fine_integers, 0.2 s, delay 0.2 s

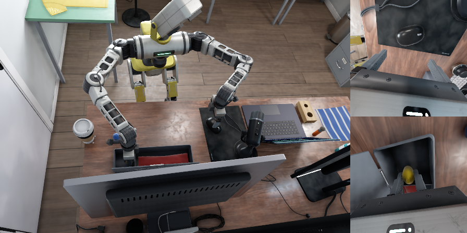R 604 -281 53, 20 -3 -98, -97 15 -20, 27. L 488 183 132, 0 0 -100, 99 -17 0, 110. Base. Camera 1010 -309 1216, -45 23 -86, 26 96 12
60386,-28075,5313,-19528,22755,-2342,2718,48787,18315,13215,23967,20263,-19,11000,0,0,0

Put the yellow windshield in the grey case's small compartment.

60899,-28152,2792,-19508,22723,-2393,2561,48781,18322,13219,23965,20263,-27,11000,0,6,4
